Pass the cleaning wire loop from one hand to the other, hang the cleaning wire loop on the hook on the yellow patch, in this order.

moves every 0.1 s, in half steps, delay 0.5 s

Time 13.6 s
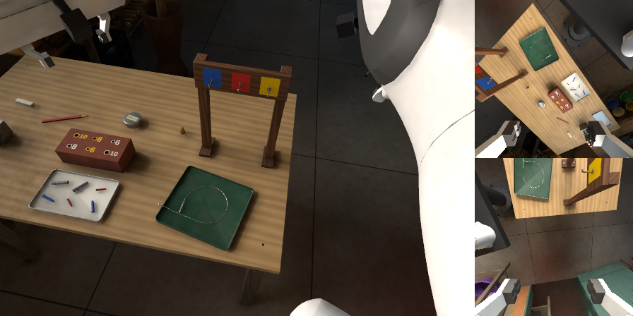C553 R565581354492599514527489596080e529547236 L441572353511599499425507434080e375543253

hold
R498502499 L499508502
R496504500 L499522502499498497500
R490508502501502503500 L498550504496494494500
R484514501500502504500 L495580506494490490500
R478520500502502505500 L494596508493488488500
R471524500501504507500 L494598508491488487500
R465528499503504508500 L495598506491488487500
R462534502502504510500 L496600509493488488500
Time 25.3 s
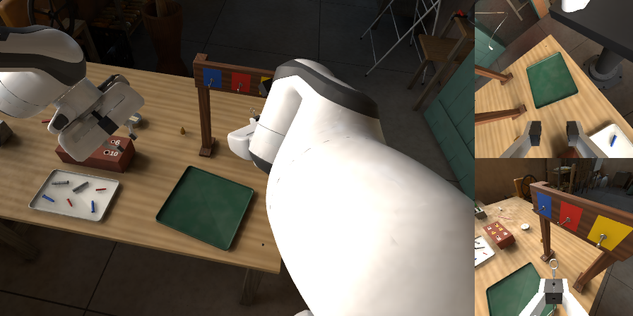C553 R518625374457542580588499548000e529546238 L442639361560576476435529429029e379547271

R502500514500506509500
hold
R500500500499500502500
hold
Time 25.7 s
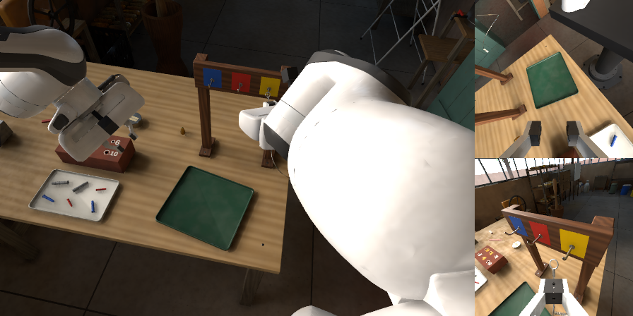C553 R525622382463533587593513534000e532545245 L442639361560576476435529429029e379547271

hold
R499500502
hold
hold
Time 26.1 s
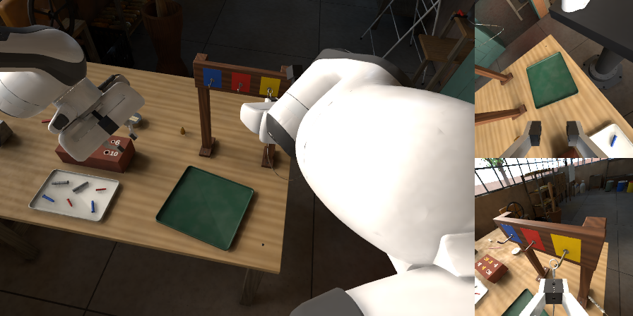C553 R526623385465531588593519530000e534544249 L442639361560576476435529429029e379547271

hold
hold
hold
hold
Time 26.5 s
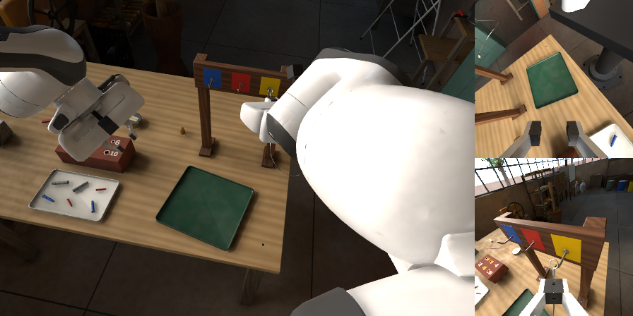C553 R526623385464531588593519531000e535544250 L442639361560576476435529429029e379547271

hold
hold
hold
hold
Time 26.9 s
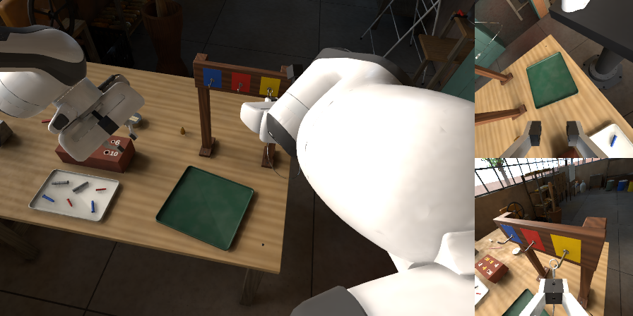C553 R526623385464531588593519531000e535544250 L442639361560576476435529429029e379547271

hold
hold
hold
hold
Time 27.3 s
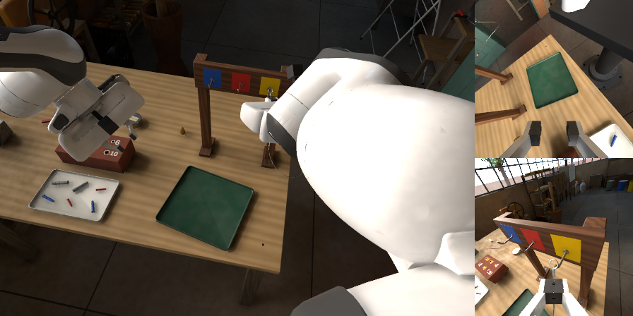C553 R526623385464531588593519531000e535544250 L442639361560576476435529429029e379547271

hold
hold
hold
hold
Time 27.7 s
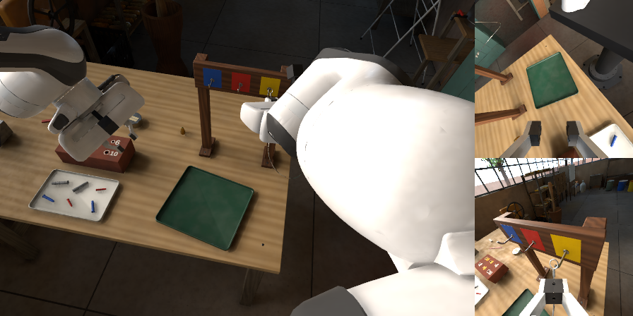C553 R526623385464531588593519531000e535544250 L442639361560576476435529429029e379547271

hold
R496508503501502498500
R493514506501504498500
R497518507
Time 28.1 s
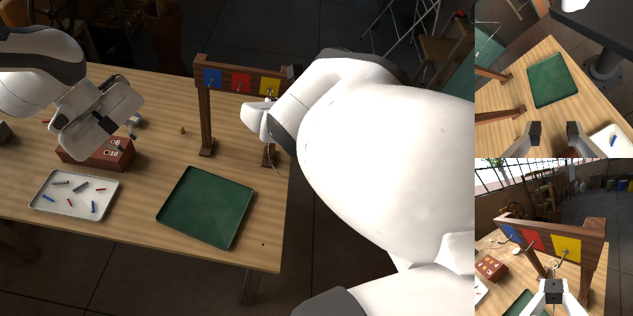C553 R526623385464531588593519531000e535544250 L442639361560576476435529429029e379547271

R500516504 L500498500
R502516505
R500514504
R502514505
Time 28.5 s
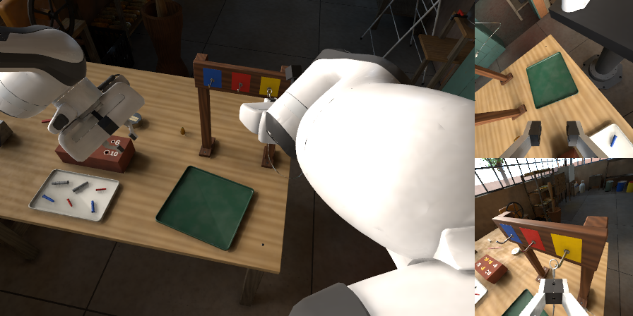C553 R525624386466531589594519530000e535544250 L442639361560576476435529429029e379547271

R502512505
R502510510
R502504510
R500502509
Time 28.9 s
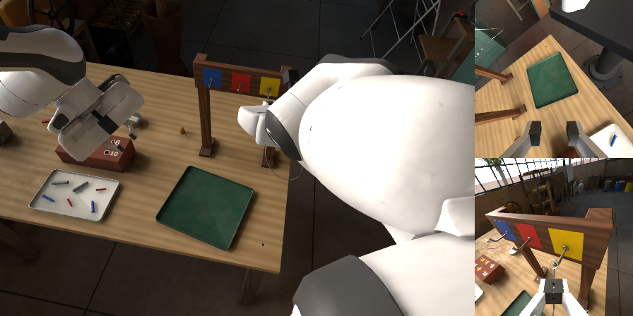C553 R525627387466531589594519529000e537544254 L442639361560576476435529429029e379547271

R501502507
R500502504
hold
hold
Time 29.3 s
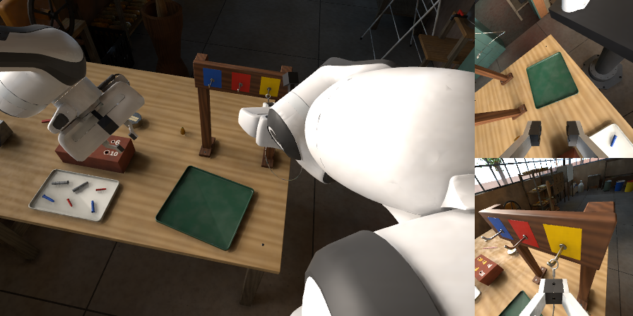C553 R525630389466531589594519529000e539544257 L442639361560576476435529429029e379547271

hold
hold
hold
hold
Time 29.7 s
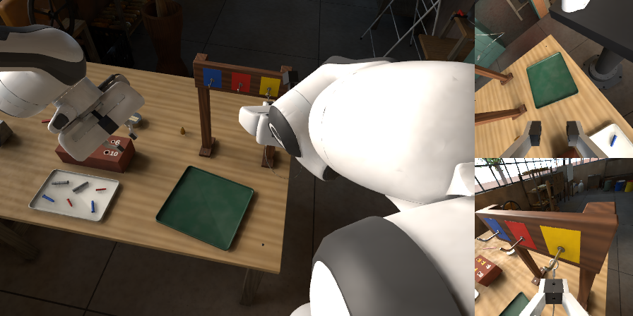C553 R526630390466531589594519529000e540544259 L442639361560576476435529429029e379547271

hold
hold
hold
hold
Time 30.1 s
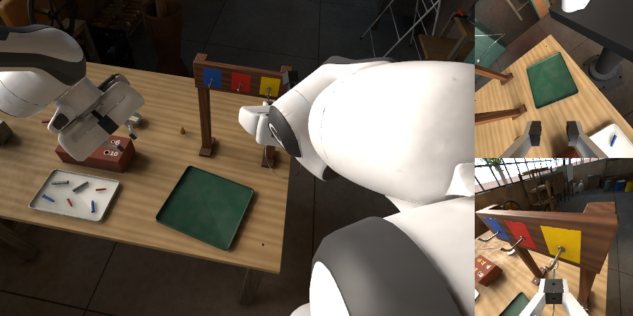C553 R526630390466531589594519529000e540544259 L442639361560576476435529429029e379547271

R500500500500500500536
hold
hold
hold
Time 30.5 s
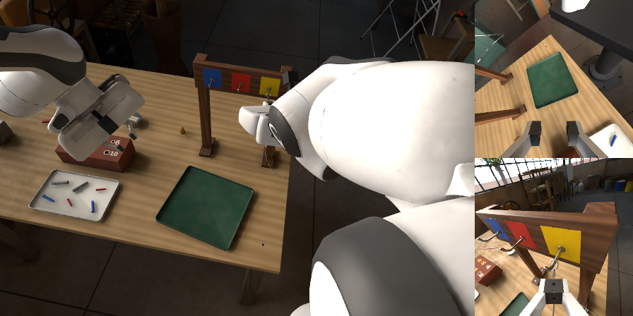C553 R526630390466531589594519529000e540544259 L442639361560576476435529429029e379547271

hold
hold
hold
hold
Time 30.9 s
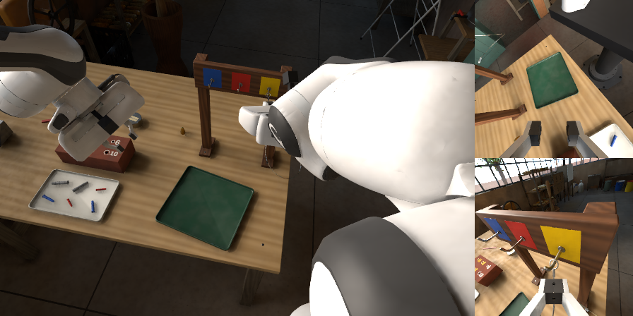C553 R526630390466531589594519529000e540544259 L442639361560576476435529429029e379547271

R503498495
R507494486
R511482468e463502452
R518466449
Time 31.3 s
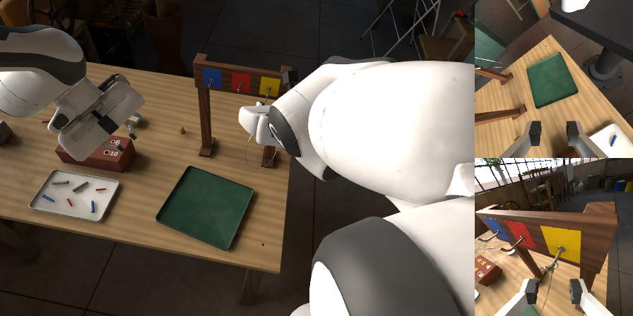C553 R526630390466531589594519529036e540544259 L442639361560576476435529429029e379547271

R524454436
R525450437
R519456449
R511468468
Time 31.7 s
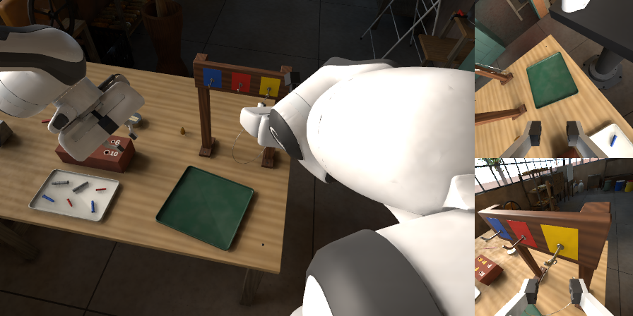C553 R527629388466531589594519529036e539544257 L442639361560576476435529429029e379547271

R508484484
hold
R500498500
hold
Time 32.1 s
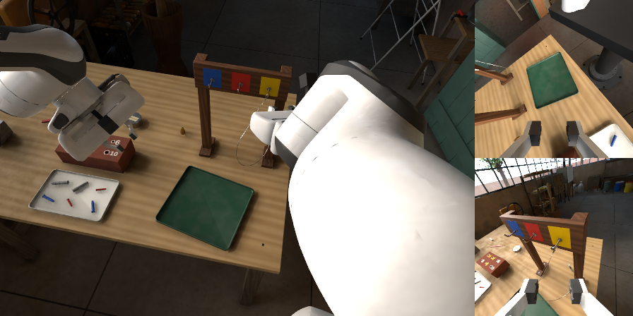C553 R531619374466531589594519529036e529546238 L442639361560576476435529429029e379547271

hold
hold
hold
hold
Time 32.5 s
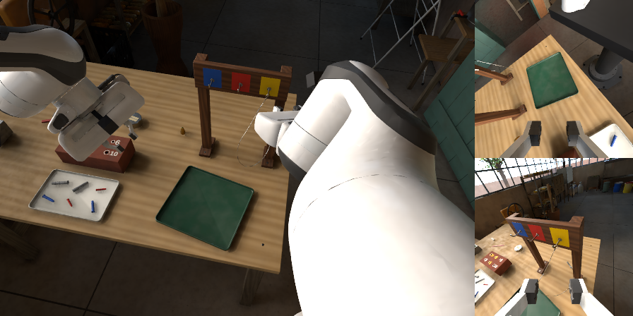C553 R533616371466531589594519529036e527548230 L442639361560576476435529429029e379547271

hold
hold
hold
hold
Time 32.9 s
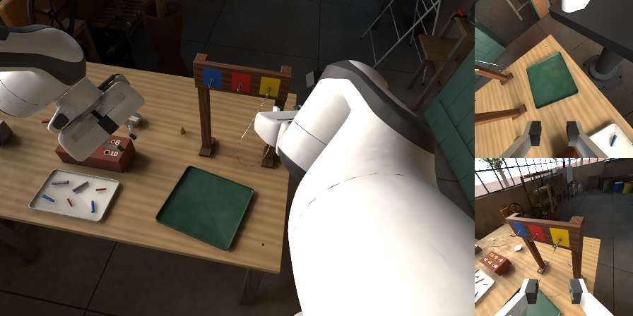C553 R533616371466531589594519529036e527548230 L442639361560576476435529429029e379547271

hold
hold
hold
hold
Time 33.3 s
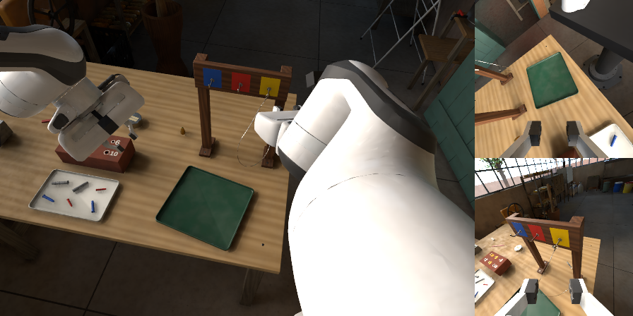C553 R533616371466531589594519529036e527548230 L442639361560576476435529429029e379547271

done
